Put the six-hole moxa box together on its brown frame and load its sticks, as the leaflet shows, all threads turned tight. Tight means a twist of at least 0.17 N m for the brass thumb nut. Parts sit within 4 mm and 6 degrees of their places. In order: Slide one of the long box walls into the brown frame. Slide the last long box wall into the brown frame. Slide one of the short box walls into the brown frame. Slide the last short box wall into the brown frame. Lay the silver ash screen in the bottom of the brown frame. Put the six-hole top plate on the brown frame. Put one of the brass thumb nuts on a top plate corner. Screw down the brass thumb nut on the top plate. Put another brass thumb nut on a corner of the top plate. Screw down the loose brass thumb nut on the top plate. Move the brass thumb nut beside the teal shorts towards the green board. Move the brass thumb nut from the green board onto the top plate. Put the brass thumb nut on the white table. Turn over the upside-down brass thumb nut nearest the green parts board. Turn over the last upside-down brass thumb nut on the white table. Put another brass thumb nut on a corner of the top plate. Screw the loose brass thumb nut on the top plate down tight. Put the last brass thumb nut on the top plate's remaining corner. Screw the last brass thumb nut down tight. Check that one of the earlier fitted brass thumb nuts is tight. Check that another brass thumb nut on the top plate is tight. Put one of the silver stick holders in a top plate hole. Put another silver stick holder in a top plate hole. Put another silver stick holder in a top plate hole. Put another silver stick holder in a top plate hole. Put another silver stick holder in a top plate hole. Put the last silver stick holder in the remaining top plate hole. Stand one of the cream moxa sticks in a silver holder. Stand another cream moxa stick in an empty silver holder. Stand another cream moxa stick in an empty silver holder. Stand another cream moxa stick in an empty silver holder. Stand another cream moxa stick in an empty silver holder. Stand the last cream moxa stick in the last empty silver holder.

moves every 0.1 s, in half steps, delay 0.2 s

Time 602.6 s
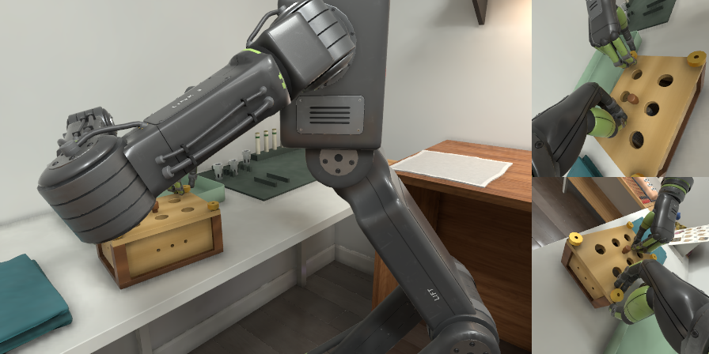C518 R444577472498600500457499410031t515524624i524570625m506569625r490541561l478540555e497529556 L426579437500600502505502400000t512457623i518450625m504452624r490457556l478459551e453534343

R500498500499396498500r500501502l500500502
R502496499500392500500
R502498499500394500500
R500500500502394499500t500502500i500498500m500498500e431478427
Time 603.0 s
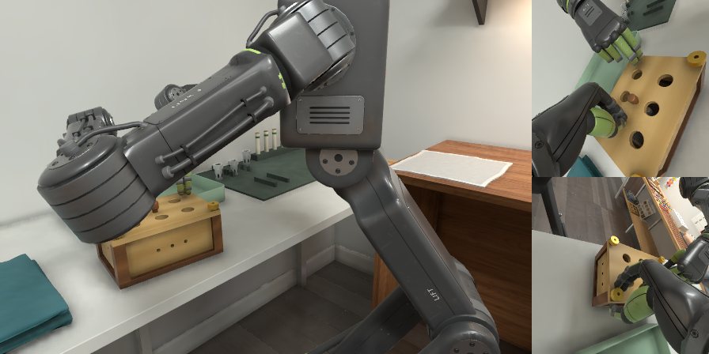C518 R444578472499600499528500404031t515524624i524570625m507570625r490539565l479539559e486529548 L426579437500600502505502400000t512457623i518450625m504452624r490457556l478459551e453534343

R500500500502400499500t500505500i500495500m500495500
R500500500502414499500
R503500501502438499500t500504500i500495500m500495500
R501500502503466501500t500504500i500501500m500495500
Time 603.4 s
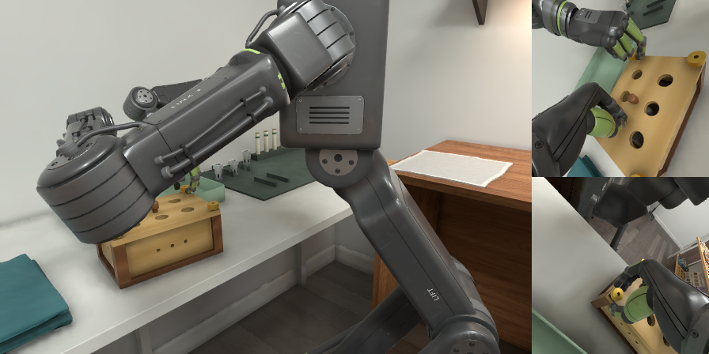C518 R444578471499600498588500452027t515525624i524568625m507568625r490540566l479539560e472525534 L426579437500600502505502400000t512457623i518450625m504452624r490457556l478459551e453534343

R501500502503492501500t500504500i500501500m499500500
R501500502500512500500t500504500m500501500e501494506
R501500502500540500500t500504499i499495499m500496499l500500499
R502500504501570502500t501508497i499493498m500492497r500500497l501500497
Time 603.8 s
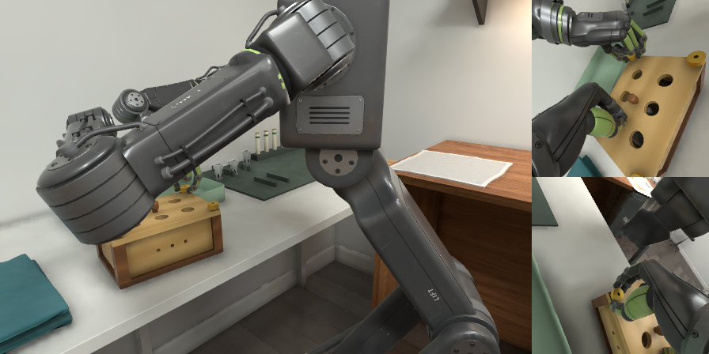C518 R444578471499600499598501479020t516530624i524567625m506564626r490540566l479539560e468525528 L426579437500600502505502400000t513457623i518450625m504452624r490457556l478459551e453534343

R504500503500588500500t501509497i499492498
R501498502498592501500t501511496r500500497l501501497
R501498502498590501500t502513496m500493497r500500497l501500497e554504565
R501498502500590500500t502515495i499493498m500492497l500500498
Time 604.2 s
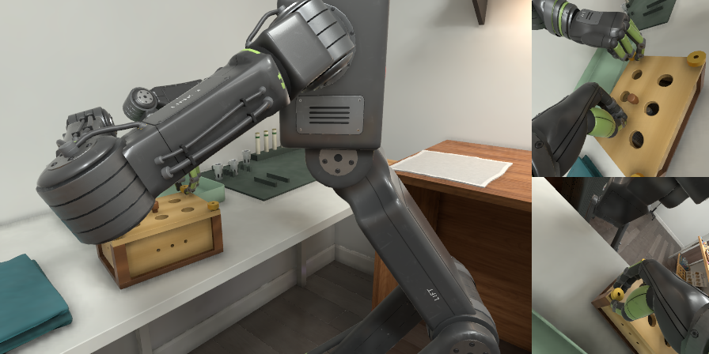C518 R444578471499600500578501437018t515531624i524564625m506563625r490540563l479539557e474526537 L426579437500600502505502400000t513457623i518450625m504452624r490457556l478459551e454534343

R503498501500590500500r500500497l500500498
R503498501499592503500m499492497r500500497l500500498
R503498501499590503500l500501498
R502498499498586501500
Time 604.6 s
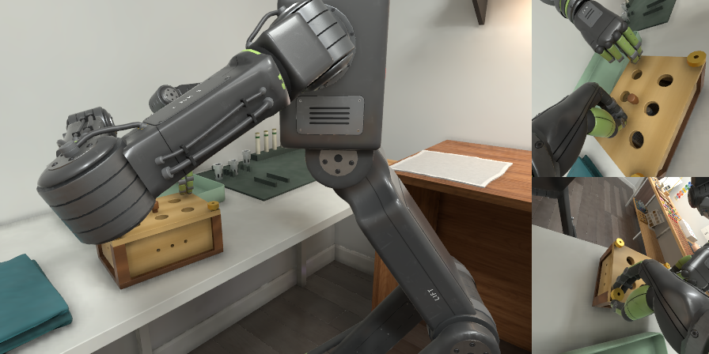C518 R444578472499600500521500402017t515531624i524564625m507563625r490540560l479539555e486527550 L426579437500600502505502400000t513457623i518450625m504452624r490457556l478459551e453534343

R503498496498588501500r500501498l500501499e543528515
R503498496500588500500e539556499
R501498497500590500500
R501498497500592500500t503515495r499501499l500501499
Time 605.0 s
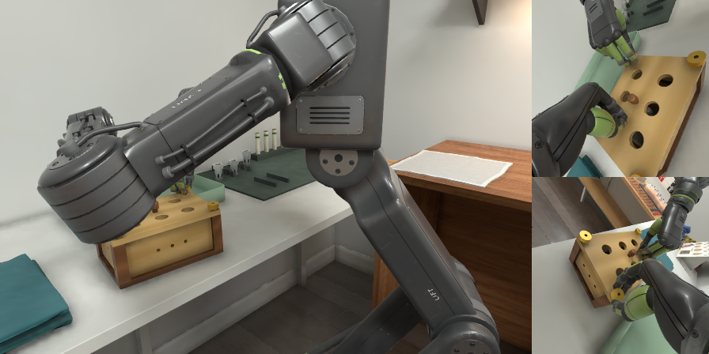C518 R445578472499600499456499410017t515531624i524564625m506563625r490540558l479540552e497529557 L426579437500600502505502400000t513457623i518450625m504452624r490457556l478459551e453534343

R501496497500586500500
R501496497501576502500
R499496498501552502500r500502499
R499496498500522500500
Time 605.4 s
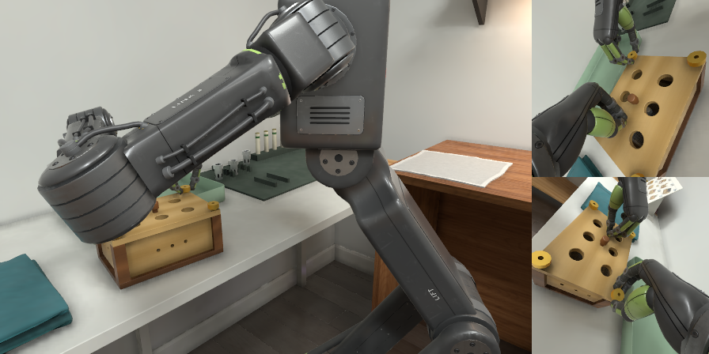C518 R445578472499600498410499456017t515531624i524563625m506563625r490541556l478541551e500540552 L426579437500600502505502400000t512457623i518450625m504452624r490457556l478459551e453534343

hold
hold
R499496498503494501500t502511497i499495499m500495498
R499496498503482501500t501503500i500499500m500499500
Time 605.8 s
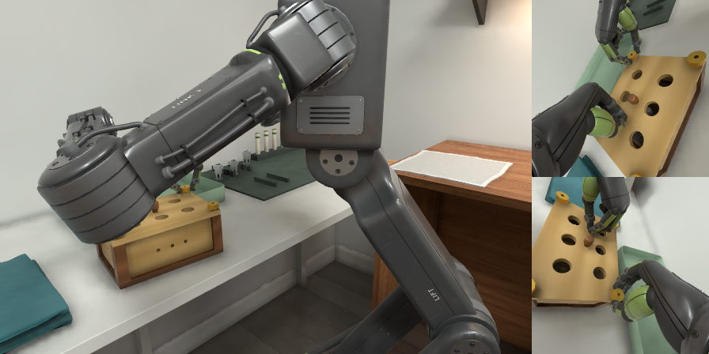C518 R445578472499600498402498478017t515531624i524563625m506562625r490543556l478542551e499545548 L426579437500600502505502400000t512457623i518450625m504452624r490457556l478459551e453534343

R499496498502456499500t500499500i500501500m500501500
R500496500501432497500t500497500i500504500m500504500
R502498499499420498500t499496499i500505500m500505500
R501498502500412500500e492440529
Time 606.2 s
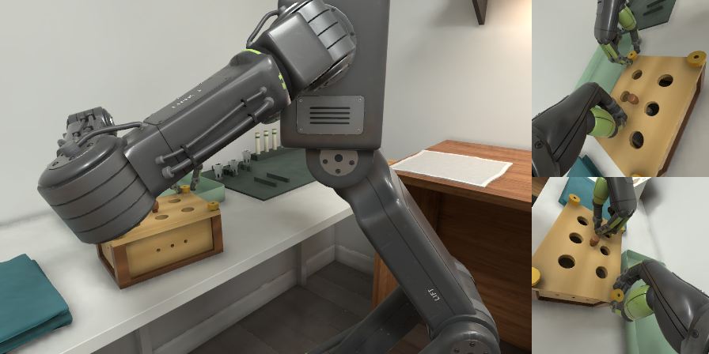C518 R445578472499600499407498462019t516529624i524564625m506563625r490543556l478542551e499542551 L426579437500600502505502400000t513457623i518450625m504452624r490457556l478459551e453534343

R499498503500412500500m500503500r500499502l500499501
R499498503499414498500t500499500i500501500m500502500r500498504l500500503
R500500500499412498500t500499501m500502500r500499503l500499503
R500500500499406498500i500501500r500499506l501498506
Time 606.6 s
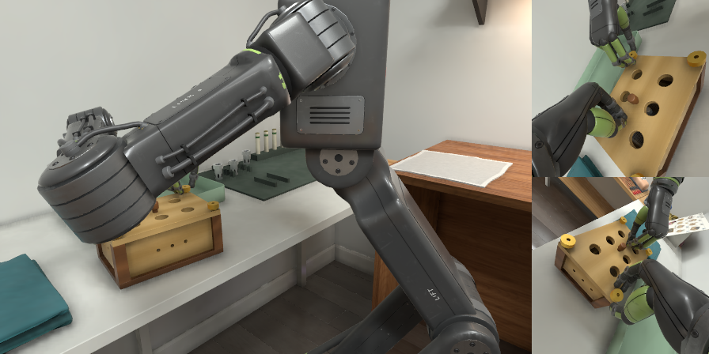C518 R444577472498600500447499415028t515525623i524568625m506568625r490543556l478541551e498531556 L426579437500600502505502400000t513457623i518450625m504452624r490457556l478459551e453534343

R500498500499400498500
R501498497500396500500l500500503
R501498497500396500500r500500502l500500502
R502498499500394500500r500500502e430486430
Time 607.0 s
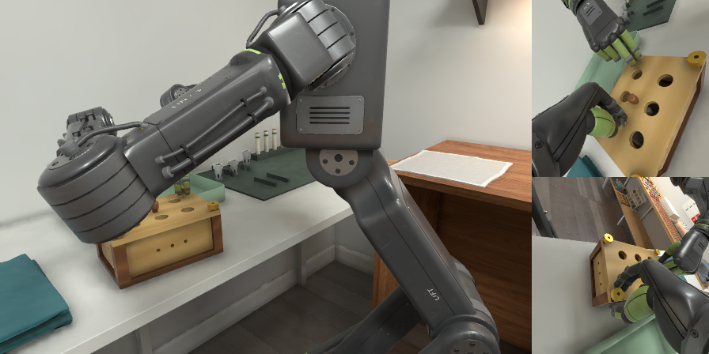C518 R444578472499600499515499401030t515524624i524569625m506570625r490541563l479539557e488529551 L426579437500600502505502400000t512457623i518450625m504452624r490457556l478459551e453534343

R500498500500394500500t500505500i500496500m501495500r500499502e433476428
R500500500502404499500
R500502500502420499500t500505500i500496500m500495500r500500501
R503502501503446501500t500505500m500495500
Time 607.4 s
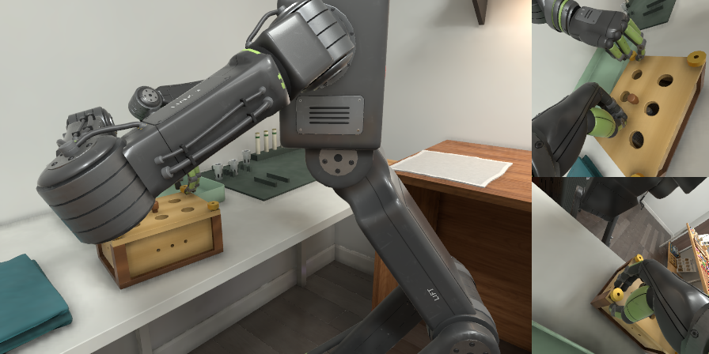C518 R444578471498600498581500441029t515525624i524569625m506569625r490540565l478539559e474526536 L426579437500600502505502400000t513457623i518450625m504452624r490457556l478459551e453534343

R501498502503474501500t500504500i499501500m499500500
R501498502502498499500t501504499i499498500m500498499
R502500504500518500500t501509497i499495499m500495498r500500497l501500498e504494513
R502500504501550502500t501515495i499491498m500492497
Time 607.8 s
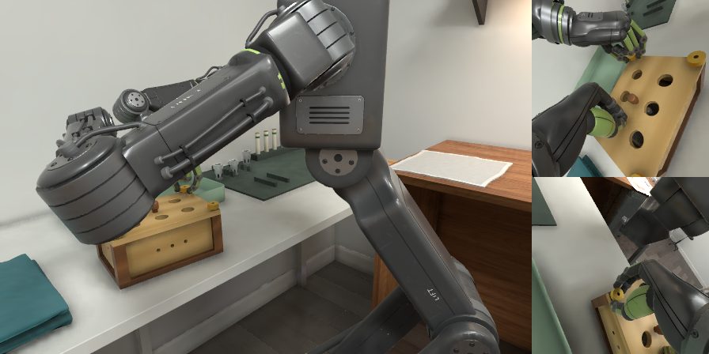C518 R444578471499600499598501480020t515531625i524567625m506565626r490540566l478539559e468525528 L426579437500600502505502400000t513457623i518450625m504452624r490457556l478459551e453534343

R502498504501578502500t501509497i499495498m500495498r500500497l501501497
R504498503500590500500t502510497i499494498m500494497r500500497
R503498501498592501500t502512496i499494498m500493497r500500497l501500498
R503498501498594501500t502514495i499493498r500500497l500500498e559506565
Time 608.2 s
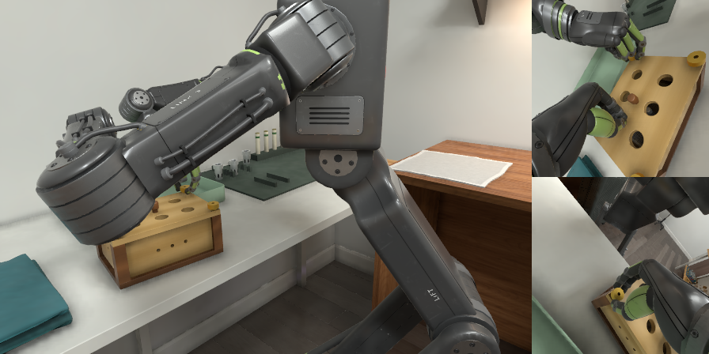C518 R444578471498600500585501448017t514532624i524565625m506564625r490540563l479539557e472525534 L426579437500600502505502400000t513457623i518450625m504452624r490457556l478459551e453534343

R503498501498592501500r500500497l500500498
R503498501498590501500l500500498
R502498499498592501500r500501497l500501498
R502498499498590501500t503512497i499495499l500501498
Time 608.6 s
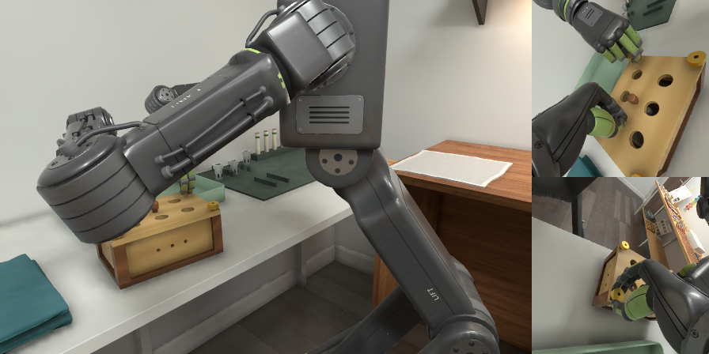C518 R444578472499600500533500405017t514532624i524564625m507563625r490540560l479540554e484527548 L426579437500600502505502400000t513457623i518450625m504452624r490457556l478459551e454534343

R502498499498588501500t502510497i499496499m499495498
R503498496500586500500r499501499l500501499e541538511
R503498496500590500500t502513496i499495498m500494498l500501499e538560495
R501498497500592500500t503515496i499494499m500494498r500501499
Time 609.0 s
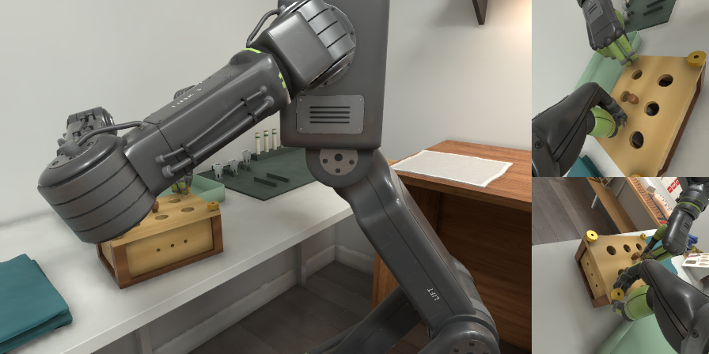C518 R444578472499600499466499406017t515531624i524564625m506563625r490541557l479541552e495527556 L426579437499600502505502400000t513457623i518450625m504452624r490457556l478459551e454534343

R501498497500590500500r500502499
R501496497499582503500m500493498
R501498497501570502500t503515495i499494498
R498498496500544500500
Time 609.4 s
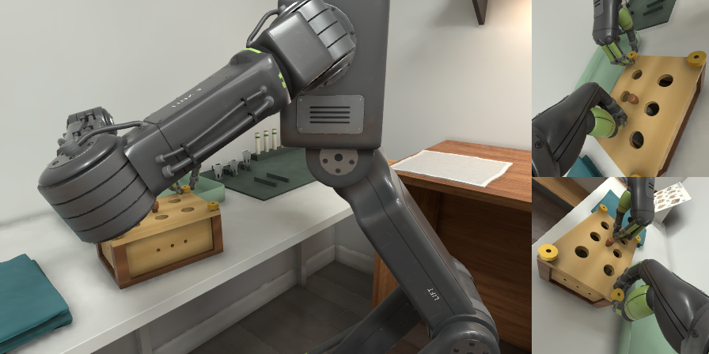C518 R445578472499600498415499447017t514531624i523564625m506563625r490542556l478542551e500539553 L426579437500600502505502400000t513457623i518450625m504452624r490457556l478459551e453534343

hold
R499496498
hold
Rt503513496i500496499m499495498
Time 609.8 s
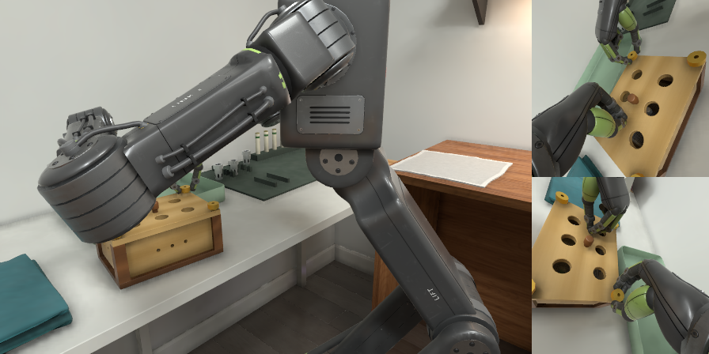C518 R445578472498600498402498479017t514531624i523563625m506562625r490543556l478542551e499545548 L426579437500600502505502400000t513457623i518450625m504452624r490457556l478459551e453534343

R499496498502494499500t501505499i500498500m500498499
R499496498502484499500t500499500i500501500m500501500
R499496498502460499500t500497500i500503500m501503500
R500496500500434500500t500496500i500505500m500505500
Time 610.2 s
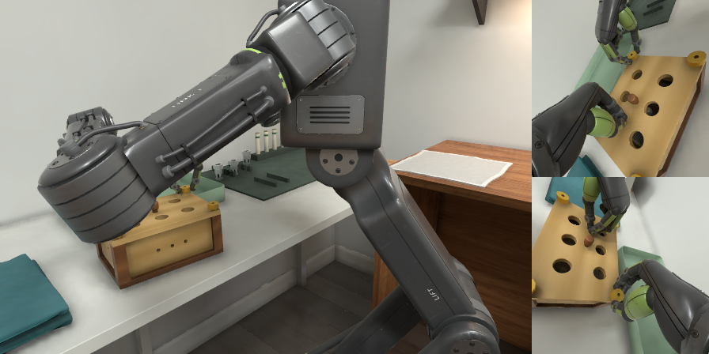C518 R445578472499600498403498477018t514530624i524563625m506562625r490543556l478542551e499545548 L426579437500600502505502400000t513457623i518450625m504452624r490457556l478459551e453534343

R503498501500418500500i500503500
R501500502502412499500e491440531
R499500503499412498500t500498500i500501500m500502500r500498504l500499503
R499498503499414498500m500502500r500499503
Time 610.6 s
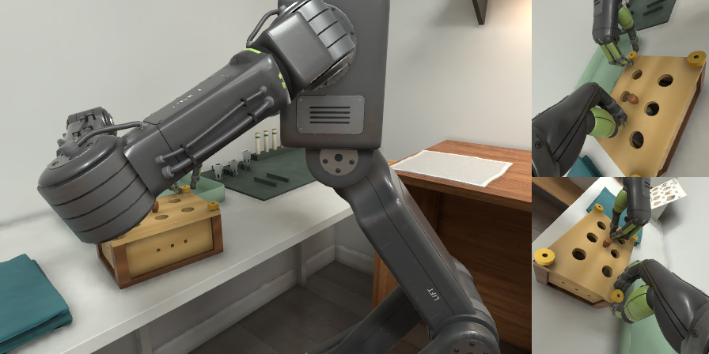C518 R445578471499600499422498438026t514526624i524568625m506567625r490543556l478542551e500537554 L426579437500600502505502400000t513457623i518450625m504452624r490457556l478459551e453534343

R500498500499414498500t501499500i500502500r500498507l501498506
R500500500499408498500r500500504l500499503
R500500500500402500500r500500504l500500503
R499498498500398500500r500500502l500500502
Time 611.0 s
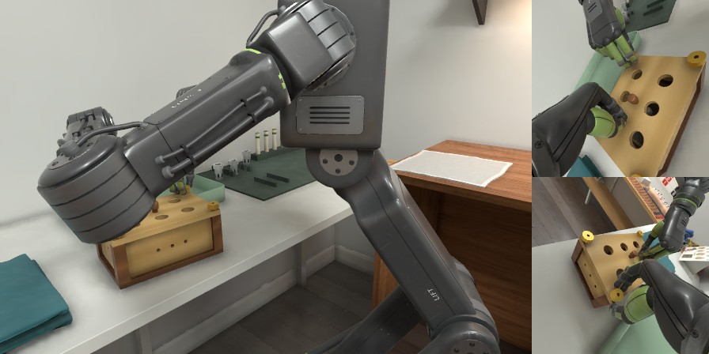C518 R444578472499600500476499403030t514524624i524569625m506569625r490542560l478540555e494529555 L426579437500600502505502400000t513457623i518450625m504452624r490457556l478459551e453534343

R501498497500392500500r500500502
R502498499500392500500e430488430
R500498500502394499500t500504500i500497500m500496500r500499502l501499502e432474429
R500498500502402499500i500491500m500495500
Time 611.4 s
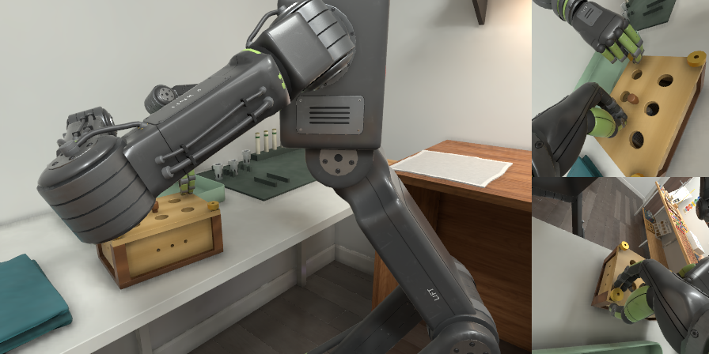C518 R444578472498600499550500413030t515524624i524570625m506570625r490541564l478540558e481529544 L426579437500600502505502400000t513457623i518450625m504452624r490457556l478459551e453534343

R500500500502418499500t500504500i500494500
R501502502502444499500t500504500i500501500m500495500
R501500502501470502500m500496500
R501500502501496502500t500503500m501500500
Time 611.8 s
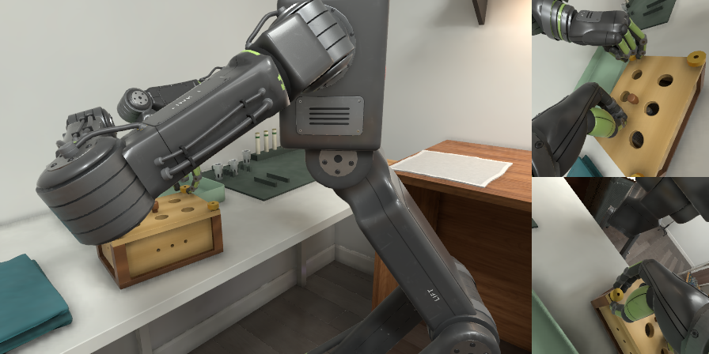C518 R444578471499600499595501468022t515528624i524565625m506565625r490540566l479539560e470525530 L426579437500600502505502400000t513457623i518450625m504452624r490457556l478459551e453534343

R501500502502516499500i500498500m500498499e504496509
R502500504500548500500t501508498i499494499m500495498r500500498l500501498
R502500504500576500500t501514495i499492498m499492497r500500497l501500497
R502500504500590500500t502515495i499492498m499491496r500500497l501500497
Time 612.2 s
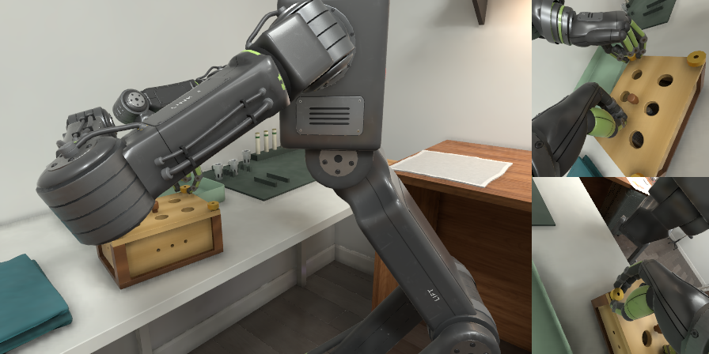C518 R444578471499600499597501475020t515530624i524567625m507564625r490540566l479539560e469524528 L426579437500600502505502400000t513457623i518450625m504452624r490457556l478459551e453534343

R502500504500592500500t502515495i499492498m499490496r500500497l501500497e552508566
R503498501498592501500m500491497r500500497
R503498501498592501500r500500497l500500498
R503498501500592500500t503515495r500500497l500500498
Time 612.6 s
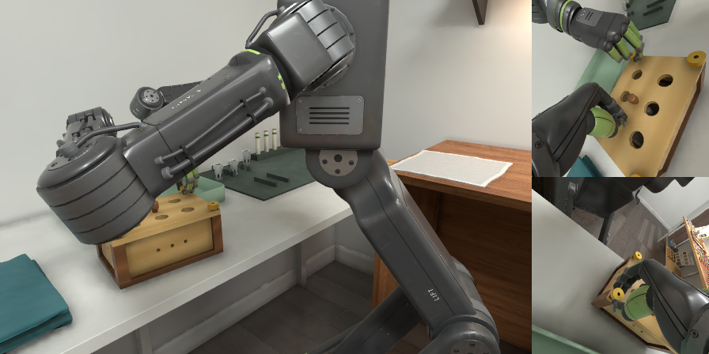C518 R444578472499600500564500423017t514532624i524565625m506563625r490540563l479539556e478527541 L426579437500600502505502400000t513457623i518450625m504452624r490457556l478459551e454534343

R503498501500590500500e555494549
R503498501499590503500r500501497l500501498
R504498498499588503500
R505500497498588501500e546540511
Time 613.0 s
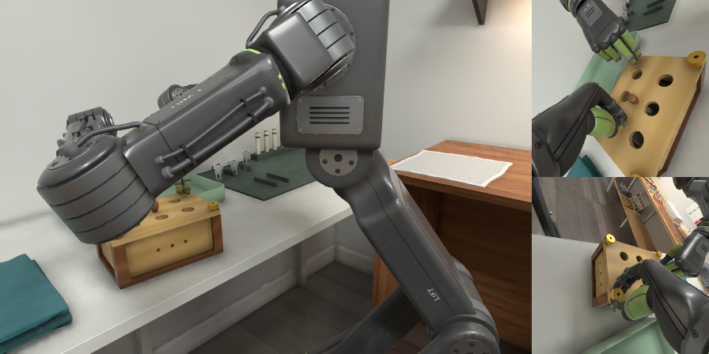C518 R444578472499600500501500400017t515531624i524564625m506562625r490540559l479539554e490527553 L426579437500600502505502400000t513457623i518450625m504452624r490457556l478459551e454534343

R504500498500590500500t502516495r499501499l500501499e540564496
R503500496500590500500
R503498496500590500500
R501498497499584503500r500501499l500501499
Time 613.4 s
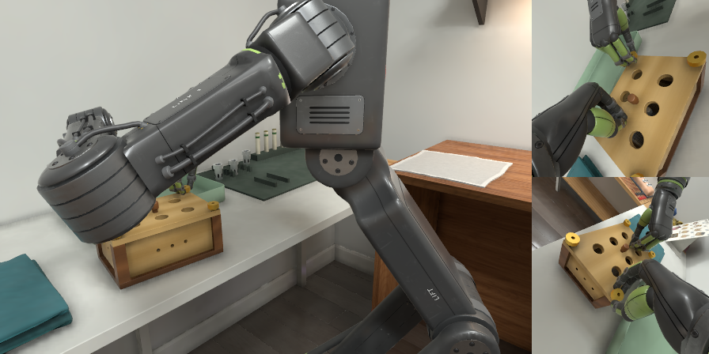C518 R445578472499600499439499421017t514531624i524564625m506562625r490541557l479540552e499533556 L426579437500600502505502400000t513457623i518450625m504452624r490457556l478459551e453534343

R501498497499574503500
R501496497500546500500
hold
R500498496501504502500
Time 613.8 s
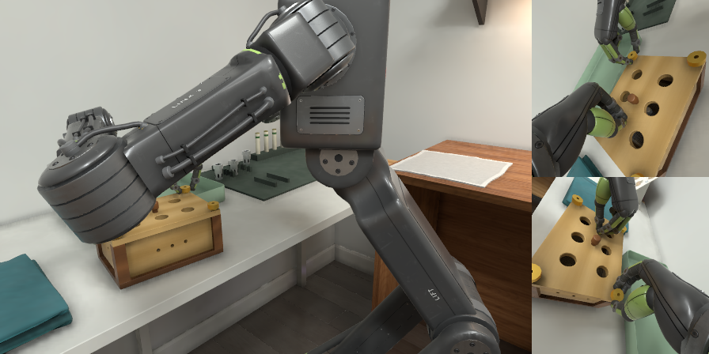C518 R445578472499600498404498471017t514531624i524563625m506562625r490542556l478542551e500544550 L426579437500600502505502400000t513457623i518450625m504452624r490457556l478459551e453534343

hold
hold
R499498498500492500500t504514496i499495499m500493498r500501500
R499496498500480500500t502506499i500498500m500497499
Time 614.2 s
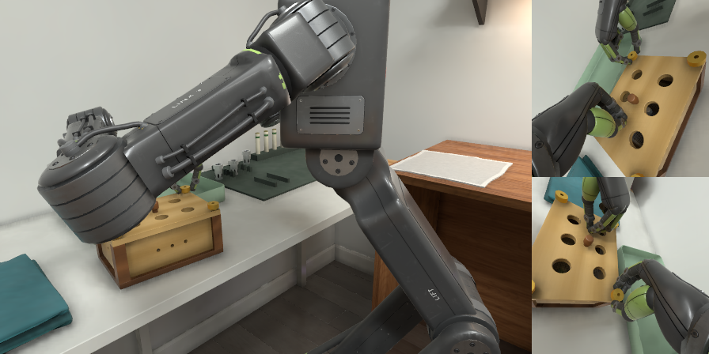C518 R445578472498600498402498479017t514531624i524563625m506562625r490542556l478542551e499545548 L426579437499600502505502400000t513457623i518450625m504452624r490457556l478459551e453534343

R501496497500456500500t500499500i500501500m500501500r500499500
R501496497500434500500t499498500i500503500m500503500r500499500
R502498499500418500500t499496500i500505500m500505500
R501498502500412500500t499495500i500505500m500507500r500499504l500499503e489438528
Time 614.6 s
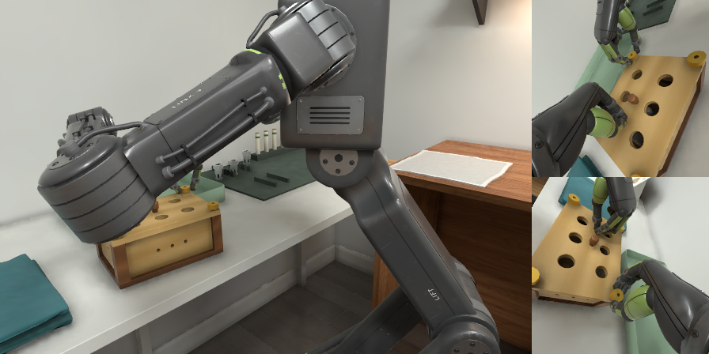C518 R445578472499600499407498462019t515529624i524564625m506562625r490543556l478542551e500542551 L426579437500600502505502400000t513457623i518450625m504452624r490457556l478459551e453534343

R499498503500414500500t500496500i500503500
R498498501500414500500m500503500r500498504l501498506
R500498500499414498500r500499505l500499503
R500498500499406498500l500500503
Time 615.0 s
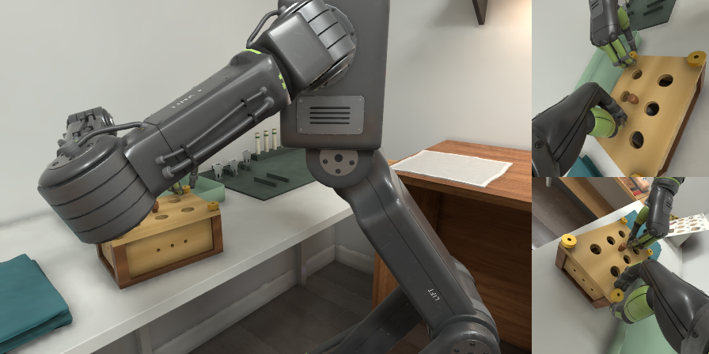C518 R445578472499600499448499415030t514524624i524569625m506570625r490541559l478541553e498531557 L426579437500600502505502400000t513457623i518450625m504452624r490457556l478459551e453534343

R500498500500400500500r500501503l500500502
R499498498500396500500r500500502
R501498497500394500500r500500502
R502498499500394500500l501500501e430486430
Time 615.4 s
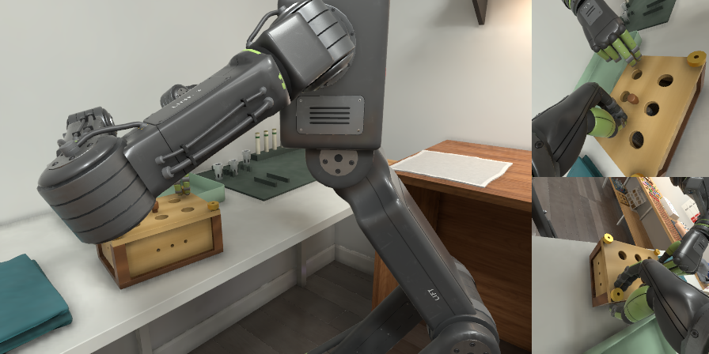C518 R444578472499600499514500401031t514524624i524569625m506570625r490540564l478540557e488529551 L426579437500600502505502400000t513457623i518450625m504452624r490457556l478459551e453534343

R500498500502396499500t501505500i500496500m500495500l501499501
R500500500502404499500e444478432
R502502499502420499500t500505500i500496500m500495500
R503500501502448499500t500504500m500495500
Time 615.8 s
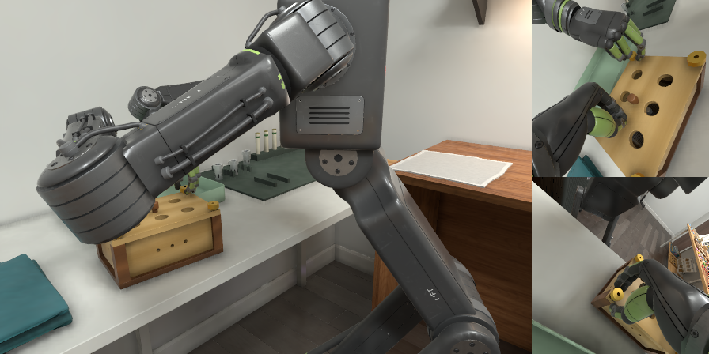C518 R444578471498600498581500441029t515525624i524569625m506569625r490540566l479540559e474527536 L426579437500600502505502400000t513457623i518450625m504452624r490457556l478459551e453534343

R501500502502474499500t500504500i499500500m500495500
R501500502501498502500t500501500i500499500m500499500
R501500502501518502500t500505498i499496499m500497498r500500499
R502500504500550500500t501511496i499492498m500494497r500500497l500500498
